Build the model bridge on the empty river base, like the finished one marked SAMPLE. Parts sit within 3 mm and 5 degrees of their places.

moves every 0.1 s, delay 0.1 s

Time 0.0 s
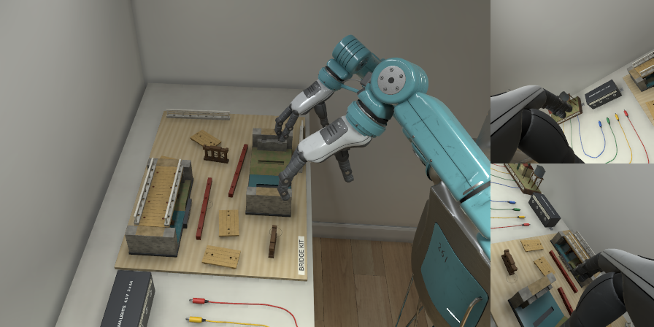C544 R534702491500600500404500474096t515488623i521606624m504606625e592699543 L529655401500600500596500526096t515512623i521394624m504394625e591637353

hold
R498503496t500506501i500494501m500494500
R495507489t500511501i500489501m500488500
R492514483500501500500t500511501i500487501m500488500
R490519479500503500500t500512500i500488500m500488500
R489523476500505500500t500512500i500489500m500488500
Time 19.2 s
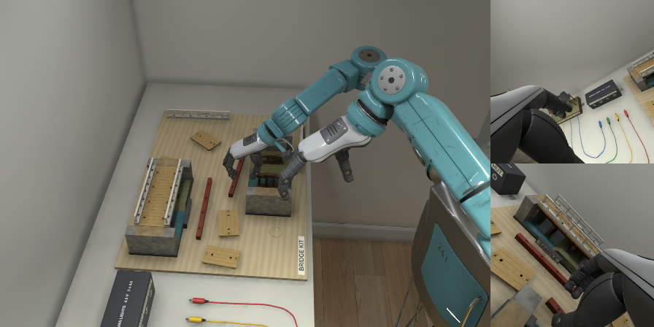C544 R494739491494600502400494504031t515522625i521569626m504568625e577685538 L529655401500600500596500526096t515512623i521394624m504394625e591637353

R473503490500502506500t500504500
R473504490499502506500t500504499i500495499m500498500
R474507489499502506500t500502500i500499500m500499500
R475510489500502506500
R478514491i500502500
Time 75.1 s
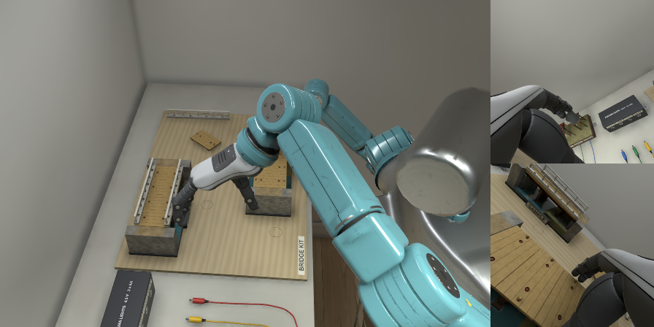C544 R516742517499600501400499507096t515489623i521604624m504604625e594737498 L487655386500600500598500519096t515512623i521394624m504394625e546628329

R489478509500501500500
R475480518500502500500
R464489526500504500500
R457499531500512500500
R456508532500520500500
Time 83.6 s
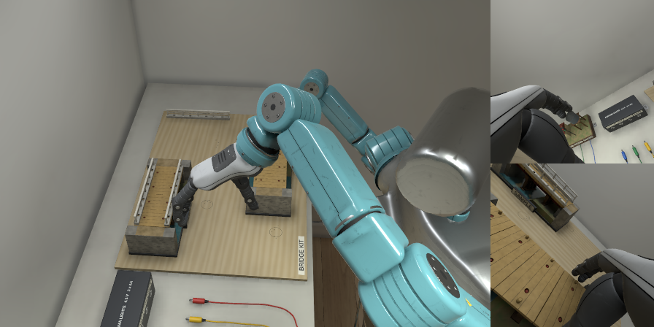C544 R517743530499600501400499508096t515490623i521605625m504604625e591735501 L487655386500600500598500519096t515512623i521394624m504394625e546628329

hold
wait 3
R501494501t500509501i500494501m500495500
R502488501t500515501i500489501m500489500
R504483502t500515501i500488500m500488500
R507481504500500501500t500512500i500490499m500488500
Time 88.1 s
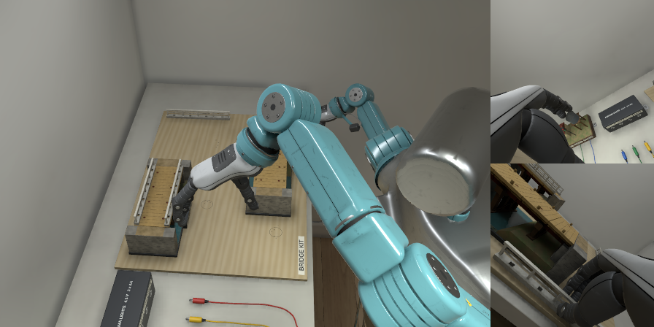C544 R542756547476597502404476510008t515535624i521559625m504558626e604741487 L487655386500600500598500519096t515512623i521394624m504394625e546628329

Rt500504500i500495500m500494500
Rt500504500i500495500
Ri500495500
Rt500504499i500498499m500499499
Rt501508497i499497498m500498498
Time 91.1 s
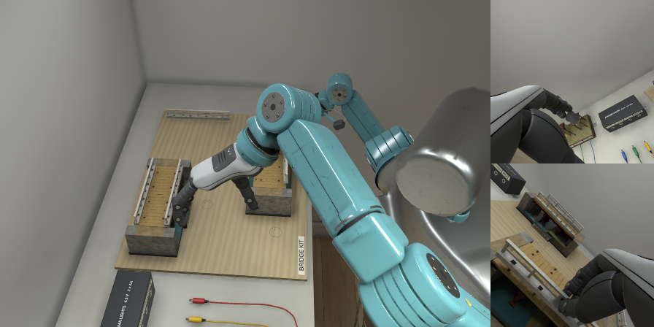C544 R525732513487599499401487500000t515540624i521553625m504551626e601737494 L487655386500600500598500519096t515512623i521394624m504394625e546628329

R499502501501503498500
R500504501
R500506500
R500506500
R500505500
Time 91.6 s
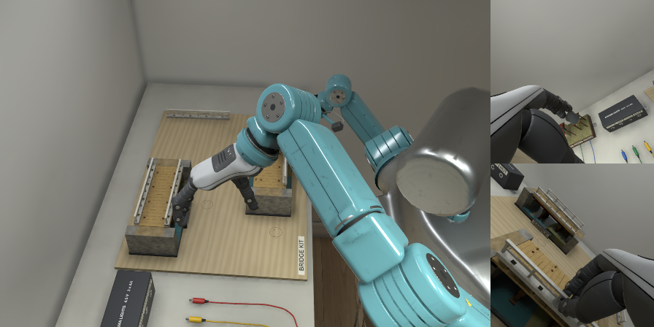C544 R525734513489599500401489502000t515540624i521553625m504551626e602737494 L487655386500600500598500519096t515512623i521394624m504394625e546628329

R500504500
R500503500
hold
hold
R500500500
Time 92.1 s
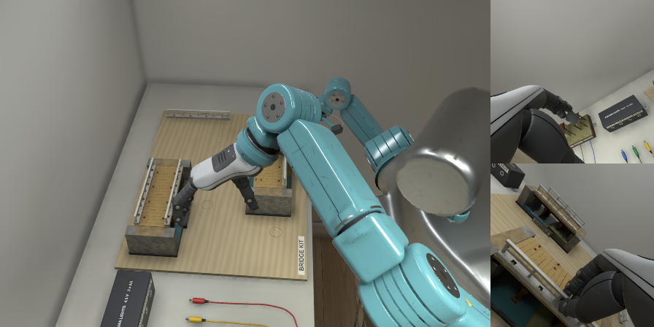C544 R525736513489599500401489502000t515540624i521553625m504551626e602738492 L487655386500600500598500519096t515512623i521394624m504394625e546628329

hold
Rt500504498i500498499m500498499
Rt499500500i500499500m500499500
R500499500t500499500i500501500m500501500
Rt500499500i500502500m500502500
Rt500498500i500503500m500503500
Rt500497500i500503500m500503500
Rt500492500i500508500m500510500
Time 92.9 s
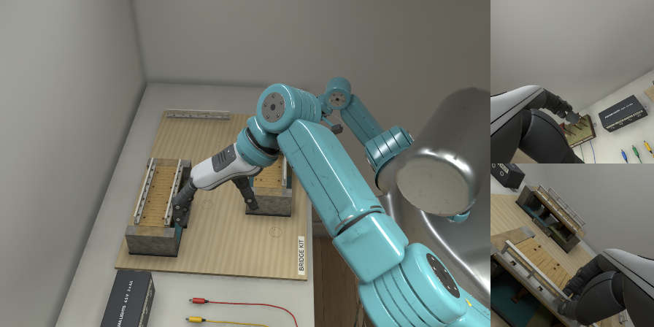C544 R525736513489599500401489502003t515537625i521555625m504554626e602738492 L487655386500600500598500519096t515512623i521394624m504394625e546628329

Rt500491500i500510500m500512500
hold
hold
hold
R500492500
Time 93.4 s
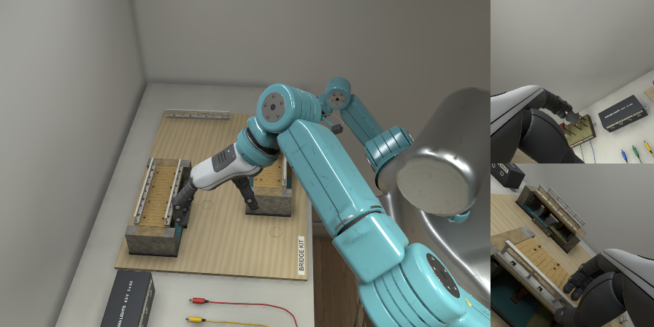C544 R525736513489599500401489502023t515528624i521566625m504566626e602738492 L487655386500600500598500519096t515512623i521394624m504394625e546628329

R500483500
R500479500
R500481500
R500488500e500491509
hold
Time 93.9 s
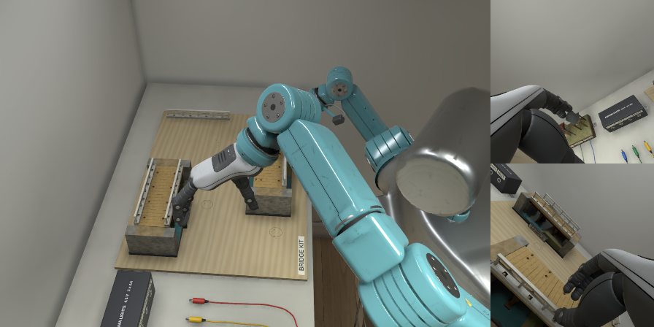C544 R525727513488599500401488502024t515527625i521566625m504566626e600735498 L487655386500600500598500519096t515512623i521394624m504394625e546628329

hold
hold
R500500500 B499499500
B499494497
B498483491
B496470484
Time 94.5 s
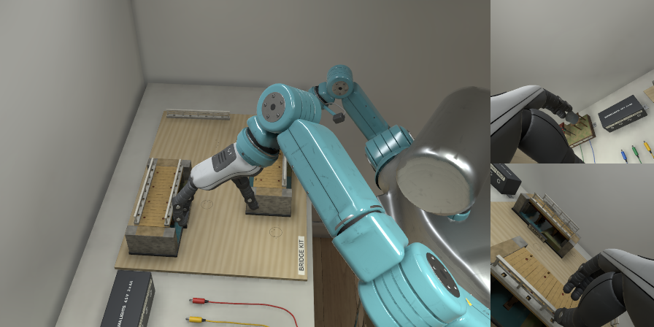C544 R526727513489599500401489502024t515527625i521566625m504566626e601733500 L487655387500600500598500519096t515512623i521394624m504394625e546628331

B493459478
B492450473
B491444469
B490439466
B489437465
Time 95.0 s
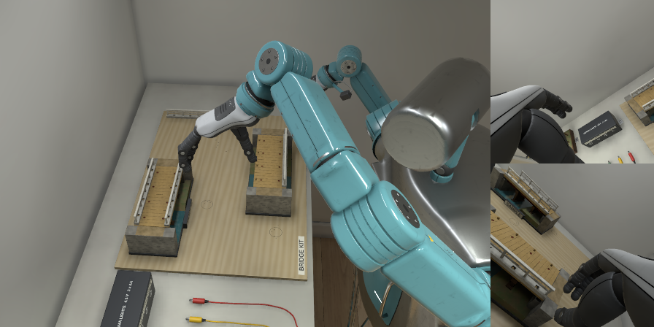C544 R536727543489599501401488511024t515527625i521566625m504566626e610733523 L486655421500600500599500510096t515512623i521394624m504394625e540628359

B489437466
B490441467
B491446470
B492453474
B494462479
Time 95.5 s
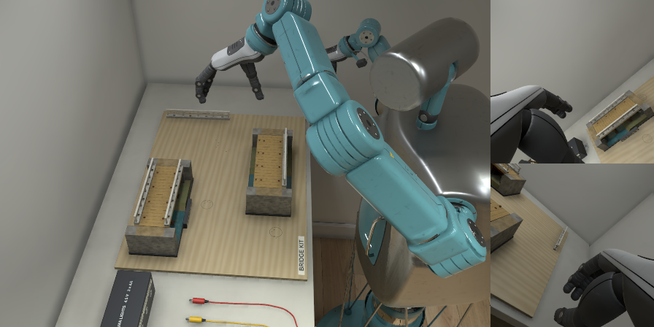C544 R556727585489599503403489523024t515527625i521566625m504566626e626733554 L491655470500600500600500498096t515512623i521394624m504394625e536628401

B496474485
B498486492
hold
hold
hold
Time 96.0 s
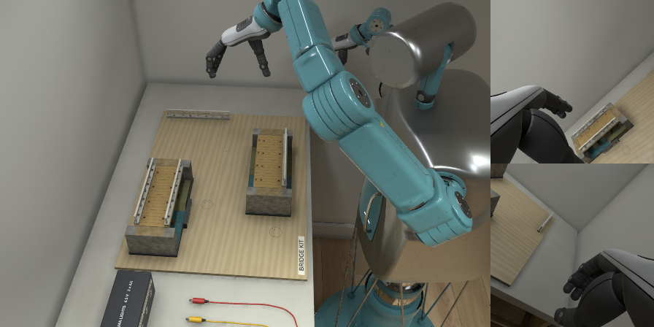C544 R565727600489599503405488528024t515527625i521566625m504566626e634733566 L495655488500600500600500493096t515512623i521394624m504394625e537628417

hold
hold
hold
hold
R486501498t500496500i500505500m500504499
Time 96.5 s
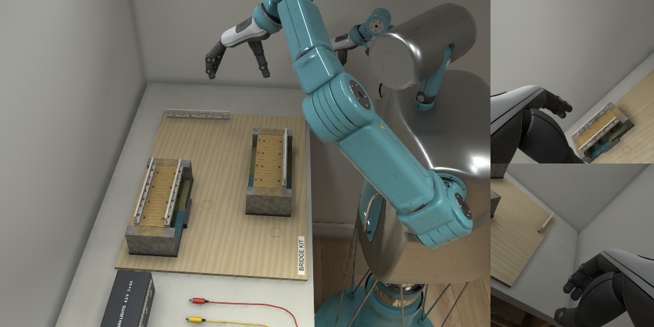C544 R564727599489599503405489528024t515527625i521566625m504566626e634733566 L494655487500600500600500493096t515512623i521394624m504394625e536628417

R470502496500502500500t500494500i500506500m500506499
R456505494500506499500
R448507493500511499500m500503500
R445509492499517499500
R443510491499523499500
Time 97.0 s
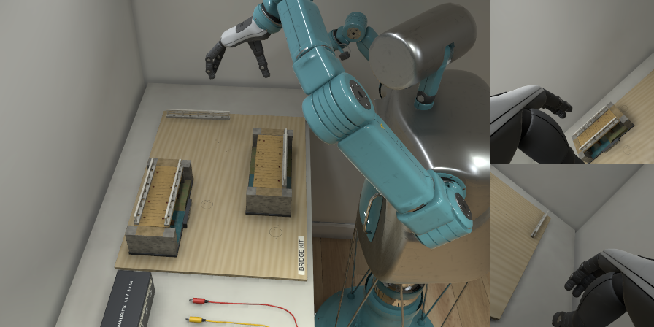C544 R545729596491600504408490539035t515522624i521572625m504572625e627731573 L494655487500600500600500493096t515512623i521394624m504394625e537628417

R442511491499526499500
R443510491499526499500
R450509493499523500500
R457508495499521500500e452472520
R461508496499519500500e451480511
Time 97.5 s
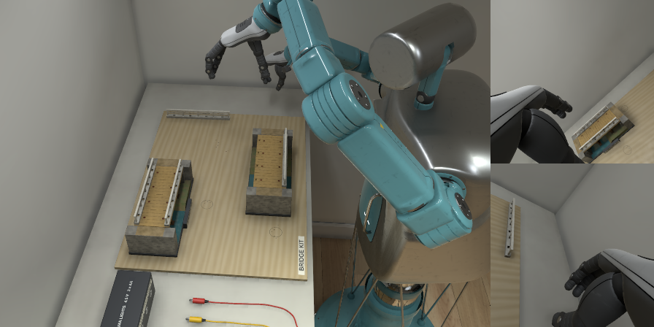C544 R517735592496600505433494574035t515522624i521572625m504572625e602719590 L494655487500600500600500493096t515512623i521394624m504394625e537628417

R462508497499519500500e449493500
R461508496498519500500e446508487
R459509494498519500500
R452510493498522500500
R446511492499524499500
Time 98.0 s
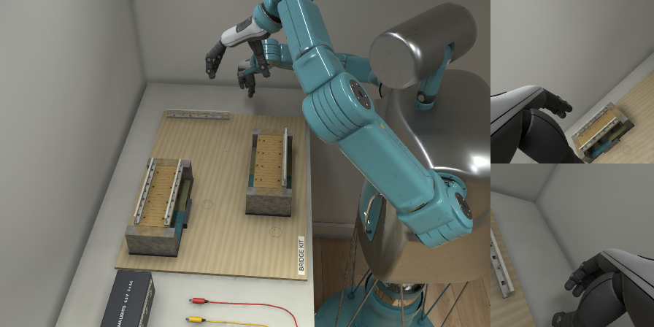C544 R499739590498600503460497592035t515522624i521572625m504572625e575718587 L494655487500600500600500493096t515512623i521394624m504394625e537628417

R443512491499525499500
R445512491499523500500
R450512492499517501500
R454512494499511501500
R462512495500506501500
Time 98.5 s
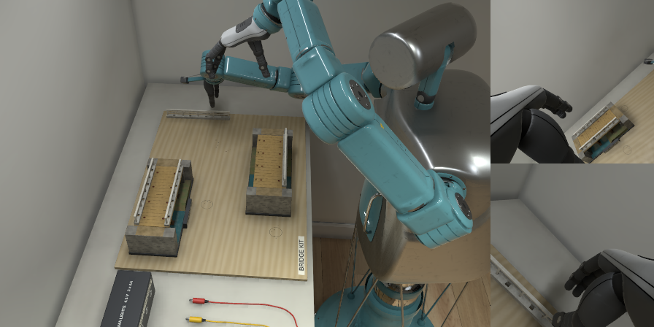C544 R468745585501600500502500600035t515522624i521572625m504572625e541715564 L494655487500600500600500493096t515512623i521394624m504394625e537628417

R471511496500503501500
R483508498
hold
hold
hold
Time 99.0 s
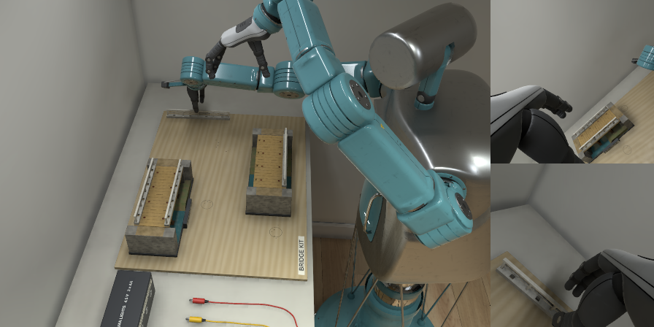C544 R458749583500600500506500600035t515522624i521572625m504572625e529704550 L494655487500600500600500493096t515512623i521394624m504394625e537628417

hold
hold
hold
R500501499
hold
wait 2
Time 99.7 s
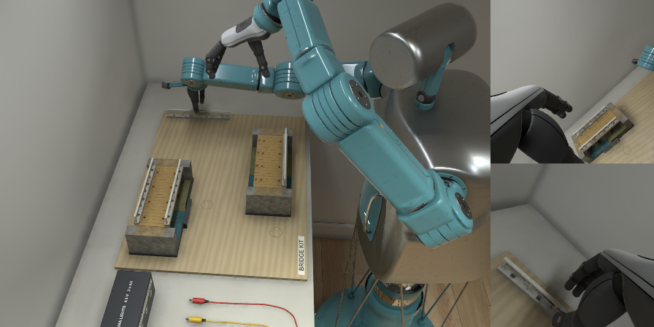C544 R458749583500600500506500600035t515522624i521572625m504572625e530704551 L494655487500600500600500493096t515512623i521394624m504394625e536628417

R499505500t500506500i500495500m500496500
R499511500
R500513500t500506500i500495500m500496500
R500513500t500505500i500495500m500496500
R500510500t500504500i500495500m500496500
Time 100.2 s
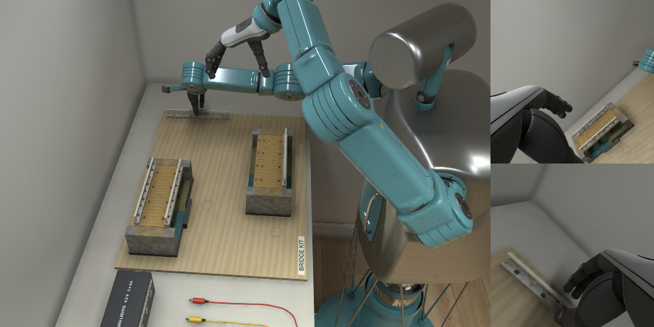C544 R458753583500600500506500600025t515528625i521566625m504568625e529705550 L494655487500600500600500493096t515512623i521394624m504394625e536628417

R500505500t500504500i500495500m500496500
R500502500t500505500i500495500m500496500
Rt500505500i500495500m500496500
Rt500505500i500494500m500496500
R500500500t500505500i500494500m500496500
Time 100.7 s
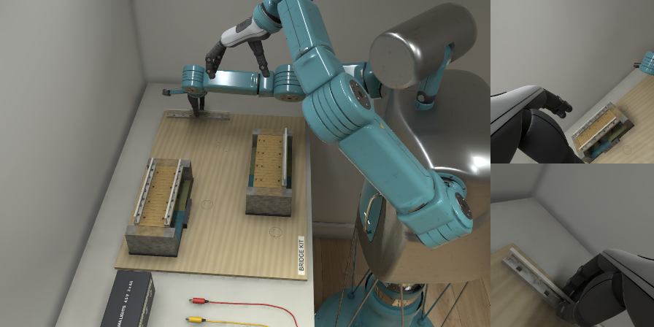C544 R458756583500600500506500600011t515535625i521559626m504562625e529705549 L494655487500600500600500493096t515512623i521394624m504394625e536628417

Rt500505500i500494500m500495500
Rt500505500i500494500m500495500
Rt500502499i500498499m500495500
Rt500500499m500495500
Rm500495500
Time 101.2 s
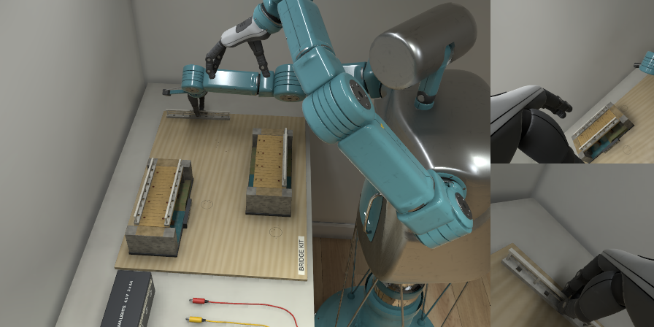C544 R458755583500600500506500600001t515538625i522553626m504555625e529705549 L494655487500600500600500493096t515512623i521394624m504394625e536628417

Rt500506498i499496499m500500499
R501499499t501511497i499493498m500501499
R505494491500499500500t501512497i499492498
R511489483500498500500t501510498m500498499
R517485474500494500500t501509498
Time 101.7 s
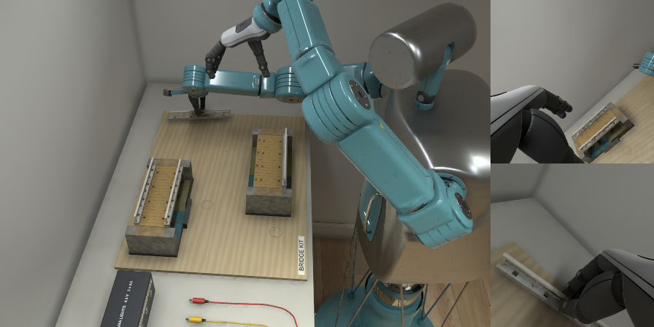C544 R459754580500600500505500600000t515540624i521553626m504555625e531707550 L494655487500600500600500493096t515512623i521394624m504394625e536628417

R521484468499489500500
R525482462499481500500
R527480459499473500500e526516526
R528480457499468499500e524499536
R529482456498466498500e520491534
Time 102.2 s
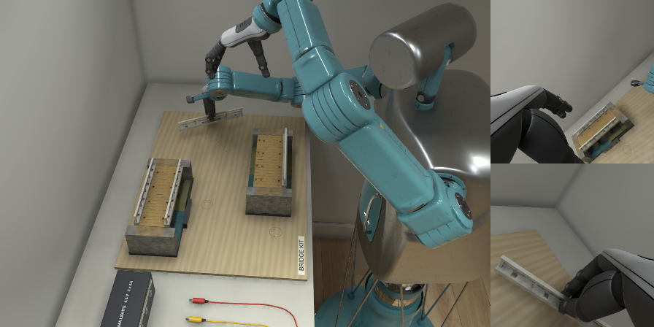C544 R470746564499600500478500598000t515540625i521552626m504555625e543720560 L494655487500600500600500493096t515512623i521394624m504394625e536628417

R530483455498465497500e516493524
R529482455498465497500e512497515
R528482455499465498500e508491515
R528482455499465498500e505481518
R529484454499465498500e502474518
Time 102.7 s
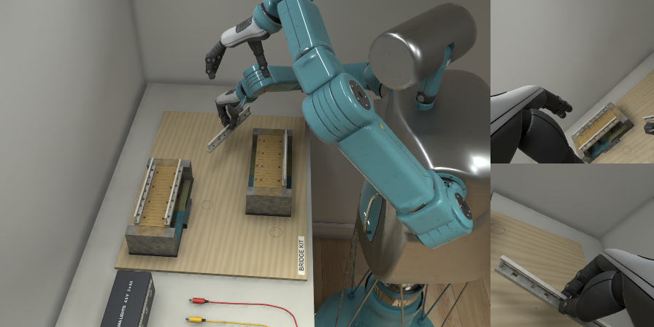C544 R487735539503600499421503561000t515540625i521552626m504555625e550717573 L494655487500600500600500493096t515512623i521394624m504394625e536628417

R529485454498466498500e498472514
R528489454498471498500e493473508
R527492456499478498500e488479499
R522499464499487499500e488486495
R515508475499494499500e492495494
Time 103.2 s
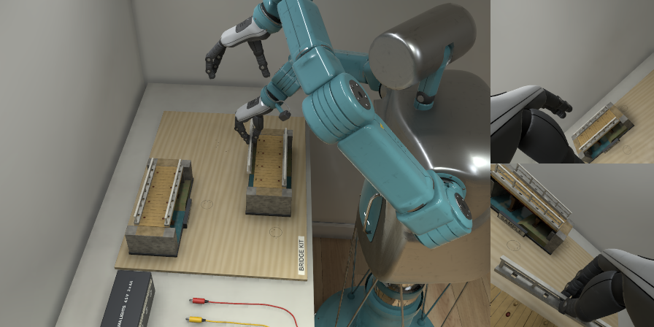C544 R502730516505600501401505516000t515540625i521552626m504555625e548704578 L494655487500600500600500493096t515512623i521394624m504394625e537628417

R508509487
R503504495
hold
hold
hold
Rt503509497i499494498
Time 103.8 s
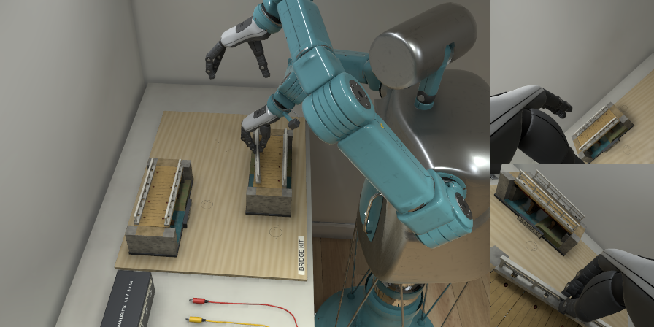C544 R506732511506600500401506513000t515540625i521552626m504555625e546703576 L494655487500600500600500493096t515512623i521394624m504394625e536628417

R500500500500501500500
R500501501498505500500e499495501
R500501501498508500500e498492502
R500501501498506501500
R500502500
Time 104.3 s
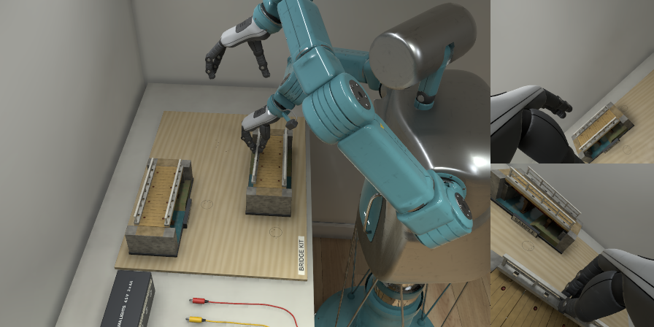C544 R506733511506600497402506520000t515540625i521553626m504555625e545702576 L494655487500600500600500493096t515512623i521394624m504394625e536628417

R501504500500500500500
R500504500
R500504500
R500504500
R500505500
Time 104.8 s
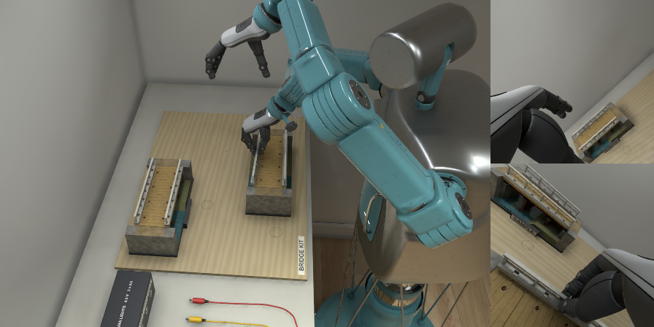C544 R506735511505600497402506521000t515540625i521553626m504555625e546702576 L494655487500600500600500493096t515512623i521394624m504394625e536628417

R500505500
R501505500
hold
hold
hold
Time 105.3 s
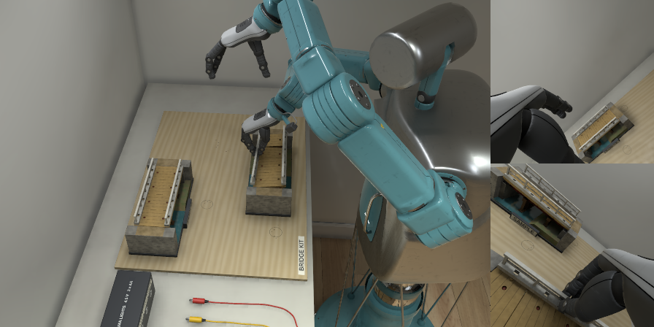C544 R505735511505600497402505521000t515540625i521553626m504554625e546703576 L494655487500600500600500493096t515512623i521394624m504394625e536628417

R501501500t501509497
R501499500
R501498500
R501497500
R500497500
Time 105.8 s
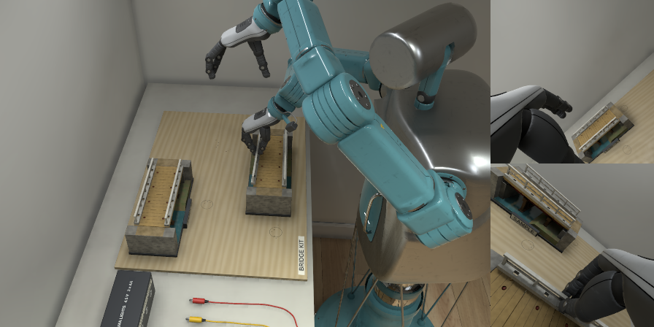C544 R506734511506600497402506521000t515540625i521553626m504555625e546703576 L494655487500600500600500493096t515512623i521394624m504394625e536628417

hold
hold
hold
R500498499500498501500
R501497499500496503500
R501498500
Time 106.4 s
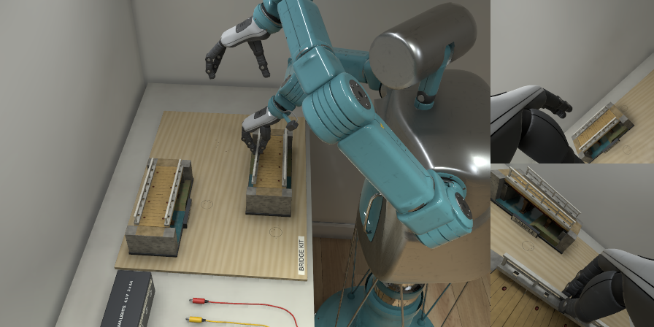C544 R506734511505600497402506520000t515540625i521553626m504555625e546702576 L494655487500600500600500493096t515512623i521394624m504394625e537628417

R501501500
R500503500
R500504500
R500505500
R500505500
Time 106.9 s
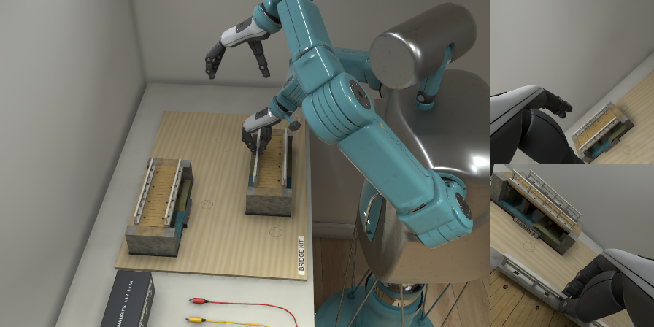C544 R506734511503600497402503517000t515540625i521553626m504555625e547702577 L494655487500600500600500493096t515512623i521394624m504394625e536628417

R500504500
R500504500
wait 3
Rt501504499i500496499m500499500
Rt500501500i500499500m500499500
R500499500t500499500i500501500m500501500
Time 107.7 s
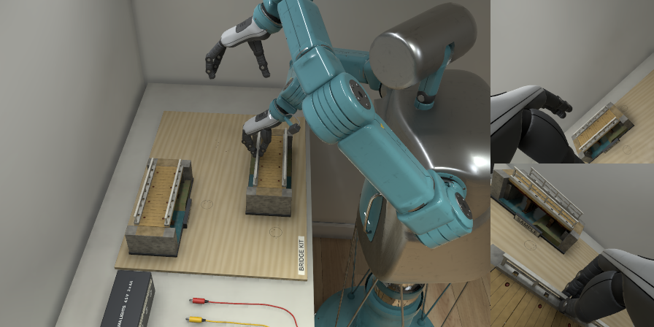C544 R506736511503600497402503517000t515540625i521553626m504555625e547704577 L494655487500600500600500493096t515512623i521394624m504394625e536628417

Rt500499500i500502500m500502500
R500500500t500498500i500505501m500503500
Rt500498499i500504500m500503500
Rt501493499i500509498m500508500
Rt501490499i500515500m500510500
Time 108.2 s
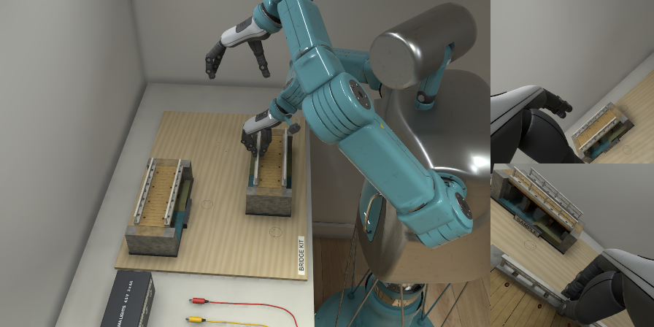C544 R506736511503600497402503517004t514536625i521553626m504558625e547703577 L494655487500600500600500493096t515512623i521394624m504394625e536628417

Rt500492500i500508498m500507500
Rt500496500i500507500
hold
R500498501
R500490504
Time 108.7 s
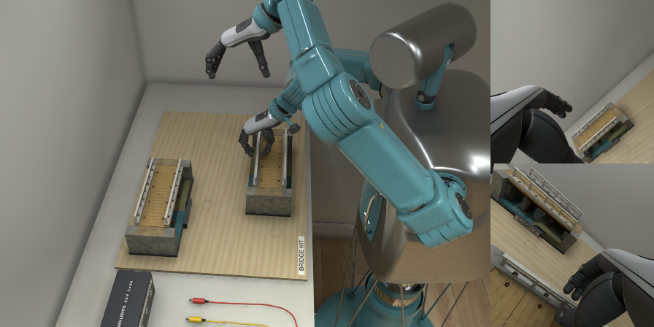C544 R506736511503600497402504517024t515527624i521565626m504566625e547703577 L494655487500600500600500493096t515512623i521394624m504394625e536628417

R500480508
R501472515e505481511
R502468522
R503468527
R503471528
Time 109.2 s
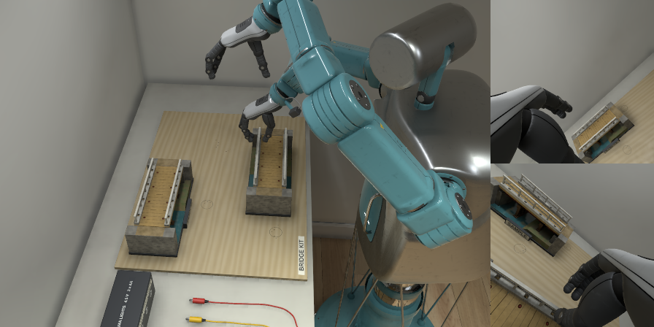C544 R506725517503600497402503517024t515527624i521566626m504566625e550697582 L494655487500600500600500493096t515512623i521394624m504394625e536628417

R502477525
R502485520
R501493511
hold
hold
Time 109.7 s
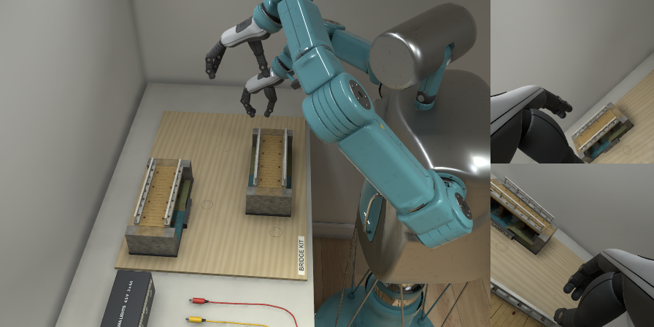C544 R507715528503600497402503517024t515527624i521566626m504566625e558690589 L494655487500600500600500493096t515512623i521394624m504394625e536628417

hold
hold
hold
hold
hold
